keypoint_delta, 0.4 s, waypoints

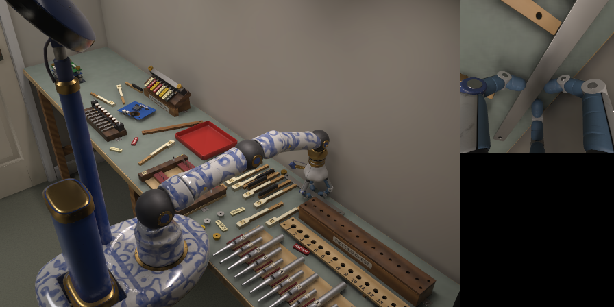R 304 1154 1391, 2 100 2, 80 -3 60, 30, tips 0 -27 132, 15 10 133, -20 12 132. Base. Camera 1153, -1 57 82, 100 2 0

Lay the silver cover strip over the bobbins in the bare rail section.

R501503500518499513482500486t500509496i491492493m509494495 B500500500
